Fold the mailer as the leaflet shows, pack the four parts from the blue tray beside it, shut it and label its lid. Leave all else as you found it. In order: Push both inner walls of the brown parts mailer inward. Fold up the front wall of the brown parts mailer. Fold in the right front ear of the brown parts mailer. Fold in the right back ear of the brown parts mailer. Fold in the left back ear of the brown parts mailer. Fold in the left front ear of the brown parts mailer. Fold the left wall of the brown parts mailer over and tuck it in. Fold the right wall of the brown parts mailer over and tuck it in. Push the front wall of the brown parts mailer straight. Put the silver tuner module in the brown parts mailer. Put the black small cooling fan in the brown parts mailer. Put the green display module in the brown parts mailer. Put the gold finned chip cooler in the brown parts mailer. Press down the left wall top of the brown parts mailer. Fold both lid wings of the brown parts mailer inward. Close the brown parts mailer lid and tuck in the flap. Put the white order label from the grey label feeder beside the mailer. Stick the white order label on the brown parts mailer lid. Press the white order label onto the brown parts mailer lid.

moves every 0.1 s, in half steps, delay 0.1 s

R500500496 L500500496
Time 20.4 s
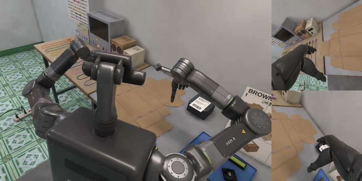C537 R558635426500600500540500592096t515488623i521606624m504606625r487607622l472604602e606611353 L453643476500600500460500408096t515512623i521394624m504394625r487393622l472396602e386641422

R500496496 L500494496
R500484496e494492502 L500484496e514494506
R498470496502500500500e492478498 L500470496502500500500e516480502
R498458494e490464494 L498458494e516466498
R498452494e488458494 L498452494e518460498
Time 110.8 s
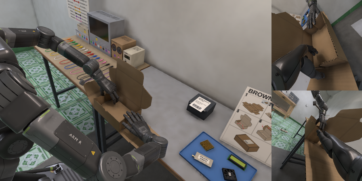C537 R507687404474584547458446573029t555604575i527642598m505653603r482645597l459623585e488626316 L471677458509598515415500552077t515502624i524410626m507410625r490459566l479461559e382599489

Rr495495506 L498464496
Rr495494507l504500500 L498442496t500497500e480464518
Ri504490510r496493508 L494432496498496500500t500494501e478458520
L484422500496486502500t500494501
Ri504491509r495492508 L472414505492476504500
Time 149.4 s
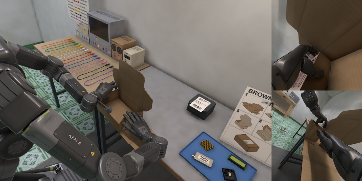C537 R508687404475584548456446572029t555604575i526643597m505653602r483644597l460623585e488626315 L474668460513576564455562436061t516491625i523415625m506415625r490460566l479461560e398627460

L502514504
Ri501497504 L502512504498500504500t497501499
Ri501496504 L502512504498500504500t497502500
Ri501497504
Lt497503500i501502500
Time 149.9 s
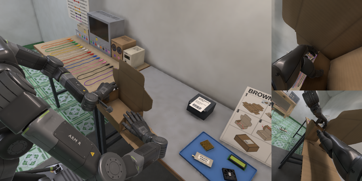C537 R508687404476584548456446572029t555604575i526643597m505653602r483644597l460623585e488626315 L474669460511577562454560435062t515491624i523413625m506415625r490460566l479461560e398627460

L502510502
Ri502497503 Li502503501
L502510500498498502500
L504510500t497502500
Rl504484514 Lt497502500i501504500
L504510500
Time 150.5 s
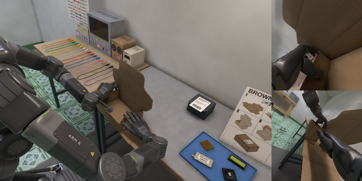C537 R508686404475584548456446572029t555604575i527643597m505653602r483644597l460623585e488626315 L474669460511577563455560434065t514494624i524413626m506415625r490460566l479461560e398627459

Lt499499500i501501500
Ri501497503 Lt501495500i500502500m500502500
Lt501491500i500504500m500504499r500499498l500499498
L504510500r500500497l501500497
Lm500502500r500500497l501500497
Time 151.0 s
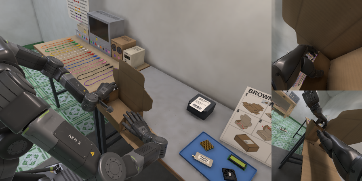C537 R508687404475584548456446572029t555604575i527643597m505653602r483644597l460623585e488626315 L474669460511577562455560434062t515491624i523413625m506417625r490460565l478461559e398627459

Ri501497504 L504512502496500504500r500500497l501500498
L504514502492500506500t499499500i501503501m500499501r500500497l500500498
L504518502492500508500t499501500r500499498l500499498
L504520504492500508500t499503500i502503501m500498500
L504520504492500508500t499504500i502503500
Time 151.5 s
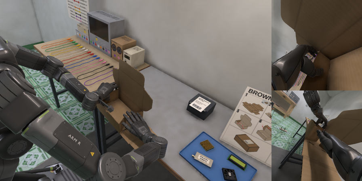C537 R508687404475584548456446572030t555604575i527644597m505653602r483644597l460623585e488626315 L475669460510579561454558433057t516487624i522411625m506418625r490460561l479460555e398627459

Ri501497503 Lr500500501l500500501
Lt499503500m500499500r500500502l500501502
Rl505483514
L504518502t499502500i502504501r500500502l501500502
R498526496
R500528498i501497503l505484513 Li502505501r500500502l500500501
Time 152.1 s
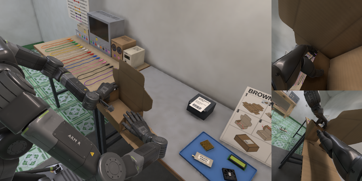C537 R508686404476584548456446572029t555604575i527643597m505653602r483644597l460623585e488626315 L475670460509580560454556431064t516491625i521408624m506416625r490459563l479460557e398627459

R502528498 Lt499499500i502506501m500501500r500500501
R504526500i501497503 Lt499496500i502508501m500502500r500500499l500500499
Ri501497503 Lt499495500r500500497l500500498
Ri501497504r499499501l502483514 Lt499496500
Lt499499500i502507501r500500497l500499498
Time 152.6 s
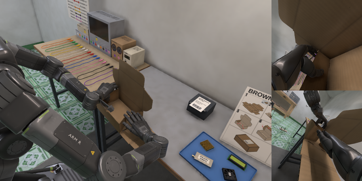C537 R508687405475584548456446572029t555604575i528642598m505653602r483645597l463623585e488626317 L475670460509580560454556431061t516489625i521408625m506418625r490459562l478460556e398627459

Ri500498503r499499502l501483514 Lt499501500m500499500r500499498
Ri500498502l500483514 Lt499502500i502506501r500499500
Ri500499502 Ll501500501
Ri500499501r499500501l500483514 Lm500499500r500500502l501501501
Rl500483514 Ll501501501
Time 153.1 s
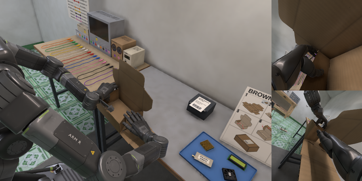C537 R508687405475584548455446572030t555604575i527643597m505653602r482645597l462623585e488626317 L475670460509580560454556432063t516490625i521408625m506417625r490459561l479460555e398627459

Ri500497502l499484514 Lt499502500r500501502l500501501
Ri500499501r500498502 L504516504496502506500t499501500l500500501
Ri500499501 L504516504498504506500t499500500
Ri500498502r501498502l499484513 L504516504498506506500t499497500i502507501m500501500r499500499
Ri500498502r501499501 L504516504498506506500t499496500i502508501m500502500r499499498l500500498
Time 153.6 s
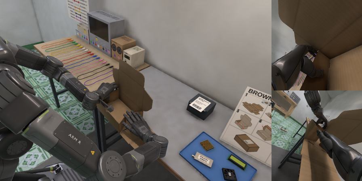C537 R508687405476584548455446571029t555604575i527643597m505653602r482645597l461623586e488626317 L474670460509579560452557433064t517491625i521408625m506417625r490460563l479460557e398627459

Rl499485513 L504516504r500500497
Ri501498502l499484513 Lr500499497l500499498
L504516504496502506500t498499500i503507501m500499500
Rl499485513 Lt498500500i503506501r500499500
Ri501498503 Lt498501500r500500501l501500501
Rl499485512 Lt498502500i503505501m500499500r500501502
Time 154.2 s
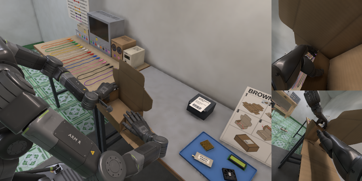C537 R508687405476584548455446571029t555604575i526643597m505653602r482645597l460623586e488626317 L474670461510579560451557434061t517490625i521409625m506417625r490458560l478459554e397627460

Ri501498503 L504518502498504506500m500499500r500501502l501501502
Ri501498502r500499501 L506518500498506508500r500500502l500501502
L506518500498508510500t498499500i503506501m500501500r500500501
L508518500498508510500t498495500i503508501m500502500r500500499l500500499
L508520498498508510500r500499498l500499498
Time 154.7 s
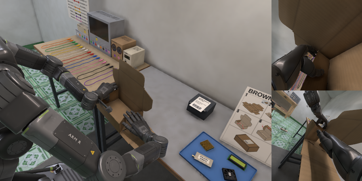C537 R508687405476584548455446571030t555604575i527643597m505653602r482645597l460623585e488626317 L474670461510578561448557436063t517490625i520408625m506417625r490459562l479460557e397627460

L508520498498508508500
L506518498498508508500r500499498l500499498
Rl499485513 Lr500500498
hold
Lr500500498l501500499
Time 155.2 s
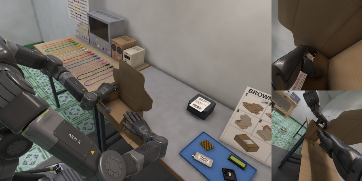C537 R508687405476584548455447571030t555604575i527643597m505653602r482645597l460623585e488626317 L475670460511578562445557438062t519489625i519406625m506418625r490458559l478459554e397627461

Lt497498500
Ri501498503 L508522500
L510526500496506508500
Rl499484513 L508528500494506510500t497499499r499500500
L508530502e494496512
Rr500499501 L510530502
Ri501497503 L508530500494504510500t497501500i505511501m501500500r500500501l500500501
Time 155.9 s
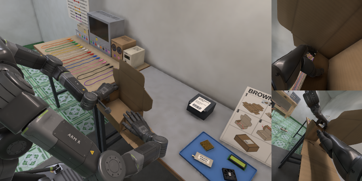C537 R508687405476584548455447571030t555604575i527644596m505653602r482645598l459623585e488626317 L475671461511578562445557439062t518488625i518404624m505417625r490458558l479459553e397626461

Rr500501500 Lt497502500i505510501r500500502
Lm501499500r500500503l500501502
Ri501498502 Lt497503500l501501502
L506526500494506510500t497504500r500501503l501501502
Rr500498502 L506526502494508512500i506511502l501500502
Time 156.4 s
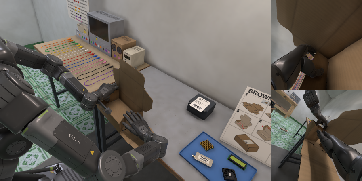C537 R508687405476584548455447571030t555604575i527643597m505653602r482646597l459623585e488626317 L475671461511578562445557439065t518489624i518403623m505416625r490459561l478460555e398626461

L506526502496510512500t497502500l500500502
L506526502496510512500t497499500i506513502m501502500l500500501
Rr500501499l500485513 Lt497495500i505515502m501504500r500499498l500500499
Rr500500499 Ll500500498
Rr500500499 L504524500
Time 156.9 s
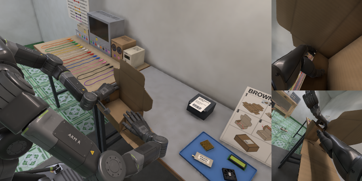C537 R508687405476584548455446571030t555604575i527644597m505653602r483645598l459623585e488626317 L475671461512577562441556442068t519491625i518402623m505415625r490459562l478460557e397626462

Rl501485514 Lr500500499
Rl501484514 Ll501499499
Rr500500501 L504526500
Ri501497503l501485514 L504528500496506510500
Rl501484514 L504532502496508510500
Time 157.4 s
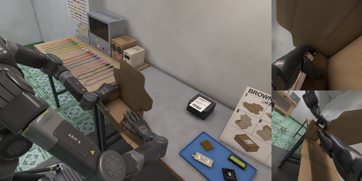C537 R508687405476584548455447572030t555604575i527644596m505653602r483645597l460623585e488626317 L475671461512577562441556442067t520491625i518402623m504416625r490459560l479459555e397626462

L504532502496508510500r500500499
Ri501497504
L504532500l500500499
Ri501498503
Rr499500500
Rl501485513 L504530500494504512500r500499499
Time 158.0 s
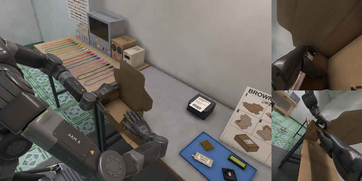C537 R508687405476584548455447572030t555604575i527644597m505653602r483645597l460623585e488626317 L475672461514577563441557443066t521490625i518402623m504415625r490459560l478459554e396626463

L506524498490494508500
Rr500499500 L508514494486484504500l500500499
Rr500501499l501485512 L504506492486484502500r500500499
Ri501497503r500499500 L500496490492490500500t498500500i504514502m502503500
Rr500499501 L496490488496496498500t499502500i503512502m501501500
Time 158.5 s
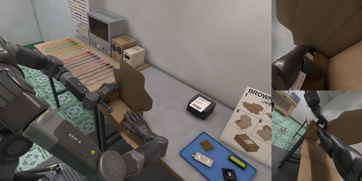C537 R508687405475584548455446571030t555604575i527644597m505653602r482646596l461623585e488626317 L476671460509579560448555435062t516487625i521404624m505417625r490458558l478459553e398627460

Ri501498502 L494488488500498498500t499503500r500500501l501500501
L496494494500498498500t500505500i500506501m500497500r500501504l500501504
Li500502500
Rl500484514 L504502498
Rl499484514 Li500499500r500500502l500500502
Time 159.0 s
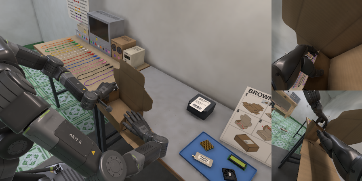C537 R508687405476584548455447571029t555604575i527643597m505653602r483645597l461623584e488626317 L474668459510579560451556434062t515492625i524415626m506415625r490459563l478460557e398627460

Li500499500r500500502
Rr500499502 Lr500500502l501500502
Rl499483514 L504504500r500500502
L504506500r500500502
Rr500497503 Ll500500501
Ri501499501r500496504l499483514 L504504500r500501501
hold
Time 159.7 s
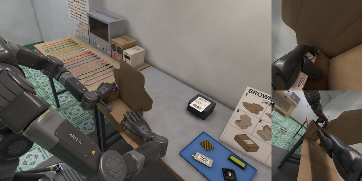C537 R508687405476584548455446571029t555604575i527643597m505653602r483646597l460623585e488626317 L474669459510579560451556434062t515492625i524415626m506415625r490459565l479460559e398627460

Rr499499501l499483514
L502488498500502502500t500506500i500494500m500494500e494488520
L502460494498508504500t500512500i500488500m500488500e495476532
L504444490496516506500t500512500i500488500m500488500e489470544
Rr500499501 L506450488492526510500
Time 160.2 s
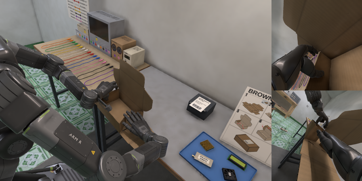C537 R508687405476584548455446571029t555604575i527643597m505653602r482645597l460623585e488626317 L474665458510580559448555435074t515497625i524409626m506409625r490460566l478461560e398625462

L508464488490532514500
Rl499483515 L510470488488536514500
Ri502499501 L510478488488536514500
L510490490488536514500
Rl499483514 L508502492488536514500e469470545
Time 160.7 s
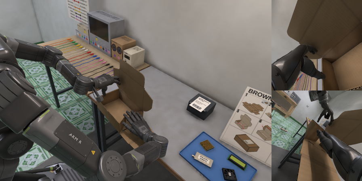C537 R508687405476584548455447571030t555604575i527643597m505653602r482645597l460623585e488626317 L476655455517586549427544448089t515505625i524401626m506402625r490460566l478460560e394617472

Rl499484514 L510506492488536514500
L510506492490536514500
Rl499482514 L508508492488536514500
L508508492488534514500
Rr500498502 L510508492488534514500
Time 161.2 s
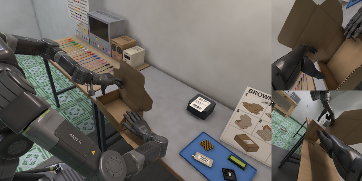C537 R508687405476584548455447571030t555604575i527643597m505653602r482645597l460623585e488626317 L477656452518592534409529471089t515505625i524401626m506402625r490460566l478460560e389611481

L510506492488536512500
Ri501499501 L510506494488536512500e479462528
Rr500499501 L510508494488536514500
L510510492488536514500
L510510492488536514500
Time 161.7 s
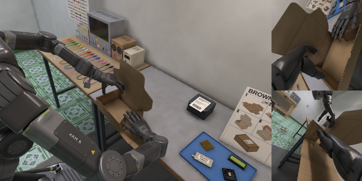C537 R508687405476584548454447571029t555604575i527643597m505653602r482644598l460623585e488626317 L479657450516597520401516499089t515505625i524401626m506402625r490460566l478460560e386603486

L510508492488536514500
L510508492488536514500
L510508490488536514500
L510518490490534514500
L512536492490532514500
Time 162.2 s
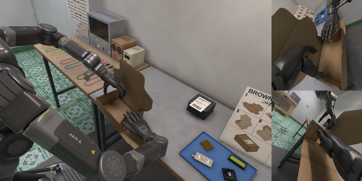C537 R508687405476584548454446571029t555604575i527643597m505653602r482644598l460623585e488626317 L480659447507600506405505530089t515505625i524401626m506402625r490460566l478460560e389593488

L510564494490526510500
Rl499482515 L506590496494514506500e504546484
L500596498e500550484
Ri501500501r500499502 L500578498
L502556500
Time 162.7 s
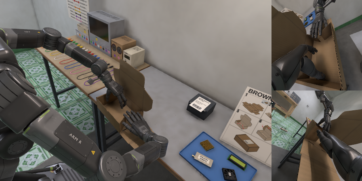C537 R508687405476584548454446571030t555604575i527643597m505653602r482645597l460623585e488626317 L481676445500600499411501546089t515505625i524401626m506402625r490460566l478460560e394599483

Rr500499502 L502542498
Ri501497503 L504528498
Ri501496504r500497503 L498526500
Ri501497503r501496504l500482514 Lt500497500m500496501
Ri501500500
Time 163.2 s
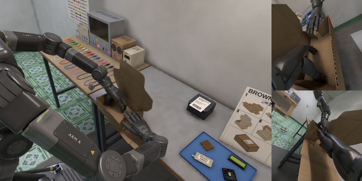C537 R508687405476584548455446571029t555604575i526643598m505653602r482644599l459622585e488626317 L482682445502600499411502546090t515508624i524401626m506405624r490460566l478460560e395604480

Rr500500499l501483514 Lt500496501m500495502
R506516488486502504500 Lt500495501m500494502
R514494478484504504500
R517480470478508502500r499501499 Lt500494501m500493501
R519478470470518501500r500501499e519446448 Lm499492501
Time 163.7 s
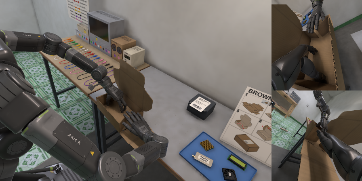C537 R509685403476585547455448573030t555604575i527643597m505653602r483644598l460620589e488625314 L482682445502600499411502546090t515507624i524401626m507404625r490460566l478460560e395604480

R515480468464524501500i499500500 Lt500493501
R513476470466526499500l500504497 Lm499491501
R513474470468524497500l501512491
R513476472468524497500l500512490 Lt500492502m499490501
R513478472470526497500l500508493 L498526500
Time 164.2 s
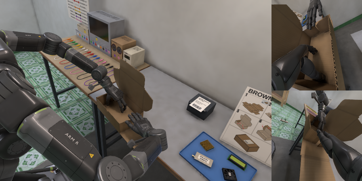C537 R512678394486596524471473592029t555604575i527643597m505653602r483645597l461615593e493608300 L481682445502600499411502546089t515507624i524401626m507404625r490460566l478460560e394604481

R513478472470526497500l499506494 Lt500492502m499490501
R515478472470524497500 Lt500492502m498489501
R515478472470524497500 Lt499491501m498489500
R515480472470524497500
R515480472470526495500 Lt499491501m498489500
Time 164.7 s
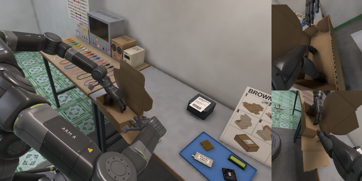C537 R515672386493600502490497599030t555604575i527643597m505653602r483645597l460623585e495598296 L481682445502600499411502546089t515506624i524401626m507403626r490460566l478460560e394604481

R515480472470526495500 Lm499492500
R515482472470524497500 Lt499490502
R512496484472522497500
R502520502478518496500 Lm500494501
R488536522486512498500 Lt499490502
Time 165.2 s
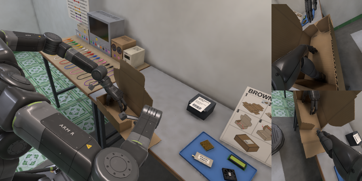C537 R518668379495597475514525596030t555604575i527643597m505653602r483645597l460623585e497594297 L482682445502600499411502546091t515506624i524401626m506399625r490460566l478460560e394604481

R477538534 Lt499493501i500501500m500500501
R465530543498504500500 Lt499490502i500503501m500504501r500499498l501500498
R455516545500506500500 Lt500485502i499505501m500507500r500500497
R451506545500512502500 Li499505501r500500497l501500497
R451502547500520502500 Lr500500497
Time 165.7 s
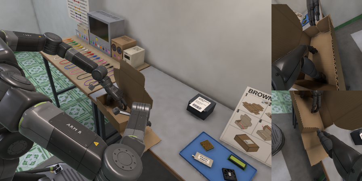C537 R510674387494596471520529594030t555604575i526643597m505653602r483645597l460623585e498600303 L482682445502600499411502546091t516508624i524404626m506400625r490460564l479460558e395604480

R453502549500528500500t499501500i501500499e507526542 Lt500485502i500503500r500500497l500500498
R457502553500532500500 Lt499486502i500502500m500505501r500500497l500500498
R463502557502534500500t501500500i501501499 Lt499487502m500504501r500500497l500500498
R467504561502536500500 Lt499489502i500501500r500500497l500499498
R475502561500536500500t501500500 Lt499490501m500503501r500499498l500499498
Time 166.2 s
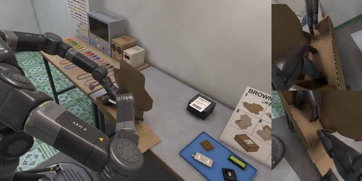C537 R498674400487596474542529586029t555604575i527643597m504653602r483645597l460623585e499607313 L482682445502600499411502546090t516507624i524404626m506401624r491460560l479460555e395604480

R485502560500536502500t501500500m501501499 Lt499491501i500501500
R497498530500518500500t501500500 Lt499492501i500499500m500502501r499498500
R510492484500490500500m501502498 Lt499493501r499499501l500500501
R523484446500468500500t501499500 Lt499494501r500500502l500501502
R533474433500460500500m500502498 Lt499495501i500499500r500500503l500501503
